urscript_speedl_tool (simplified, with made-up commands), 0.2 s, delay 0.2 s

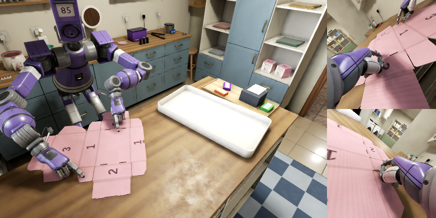R -367 692 471, 22 97 -11, 86 -25 -45, 0, tips 33 78 94, 29 113 120, 6 40 64, -10 38 59. L -224 689 788, 7 98 -17, -38 18 91, 0, tips 33 -78 94, 29 -115 119, 6 -40 64, -10 -38 59. Base. Camera 685, 2 60 80, 100 -3 0

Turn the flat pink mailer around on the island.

right: speedl(in_tool([0.090, 0.097, 0.024, -0.02, 0.02, 0.01]), a=5)
right: rq_move(255)
right: set_thumb([0.000, 0.000, 0.000])
right: set_index([0.000, 0.000, 0.000])
right: set_middle([0.000, 0.000, 0.000])
right: set_ring([0.000, 0.000, 0.000])
left: speedl(in_tool([0.038, 0.072, -0.013, -0.05, 0.03, -0.03]), a=5)
left: rq_move(255)
left: set_thumb([0.000, 0.000, 0.000])
left: set_index([0.000, 0.000, 0.000])
left: set_middle([0.000, 0.000, 0.000])
left: set_ring([0.000, 0.000, 0.000])
set_base([0.000, 0.000, 0.00])
